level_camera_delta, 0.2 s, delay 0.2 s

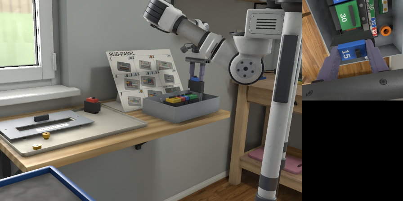R 221 245 1443, -1 100 -1, -69 1 72, 43. Base. Camera 407, 1 24 97, 100 -4 0

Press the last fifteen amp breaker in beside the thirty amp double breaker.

R500545500500499500490 B500500500
